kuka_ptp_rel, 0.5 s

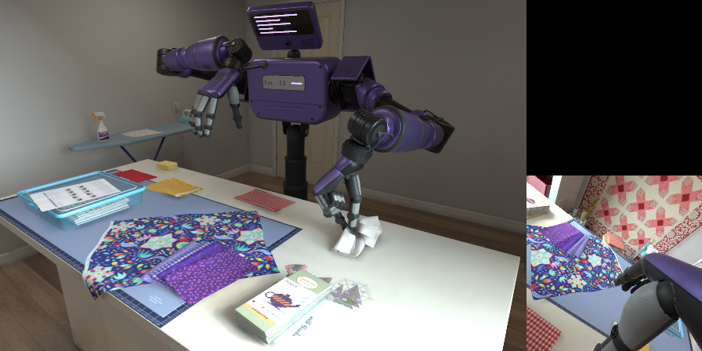R joints 107 12 -84 107 69 -97 92, 661 61 307, 0 0 -100, 100 0 0, 168, tips 26 -18 216, 37 182 218, 7 183 219, -22 184 213, -49 181 180. L joints 56 61 -42 85 89 -97 -71, 700 653 58, 0 32 -95, -4 95 32, 0, tips 28 -72 218, 30 -97 220, 11 -79 110, -18 -76 98, -39 -74 89. Torso joints 507. Camera 1711 1101 591, -74 -59 -32, -62 79 -2

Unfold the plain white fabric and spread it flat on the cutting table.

R: PTP_REL {A1 -0.01, A2 0.06, A3 0.01, A4 0.06, A5 0.00, A6 0.01, A7 0.01}
L: PTP_REL {A1 -3.38, A2 -0.55, A3 2.90, A4 -2.56, A5 6.79, A6 2.26, A7 -2.78}
